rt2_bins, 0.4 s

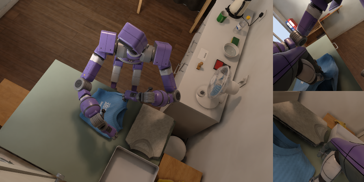R 599 -78 902, -3 -8 -100, 34 94 -9, 61, tips 15 9 124, 21 85 125, 4 85 125, -13 85 121. L 349 5 960, -4 -17 -98, 22 96 -17, 0, tips 16 -40 125, 21 -51 126, 5 -51 126, -13 -47 122. Base. Camera 948 -108 2426, -41 11 -91, -10 98 16

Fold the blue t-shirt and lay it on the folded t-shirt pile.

0 128 128 128 128 128 128 94 128 128 128 128 128 128 128 128 128 128 128 128 126 121 157 128 128 126 254 128 128 128 128 128 128 128 128 128 128 128 128 128 128 128
